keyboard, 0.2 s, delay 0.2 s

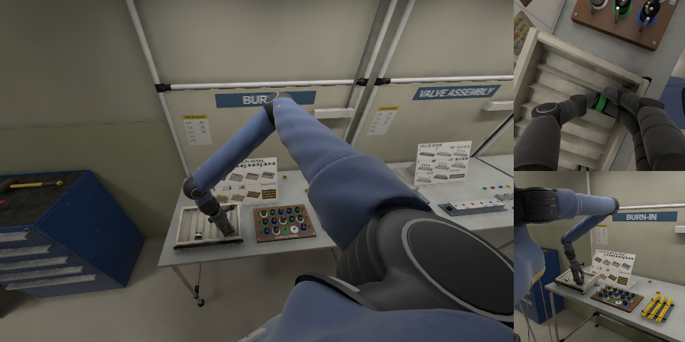R -152 806 509, 18 96 22, 44 12 -89, 13, tips 0 -19 175, 15 15 176, -15 20 178. Base. Camera 888, 0 64 77, 100 0 0

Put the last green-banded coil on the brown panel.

> r19 s3 x13
